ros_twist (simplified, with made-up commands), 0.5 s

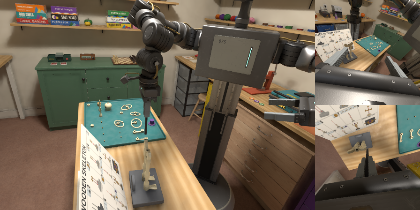R 603 -224 357, 0 0 -100, -77 -64 0, 7. L 526 183 467, -13 -95 -28, -99 13 0, 110. Base. Camera 1179 77 726, -81 -36 -45, -44 89 8

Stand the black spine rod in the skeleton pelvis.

right_twist: {linear: {x: 0.045, y: 0.070, z: -0.049}, angular: {x: 0.00, y: -0.01, z: -0.01}}
right_gripper: {position: 0.000}
left_twist: {linear: {x: 0.000, y: 0.000, z: 0.000}, angular: {x: 0.00, y: 0.00, z: 0.00}}
left_gripper: {position: 0.110}
cmd_vel: {linear: {x: 0.000, y: 0.000}, angular: {z: 0.000}}
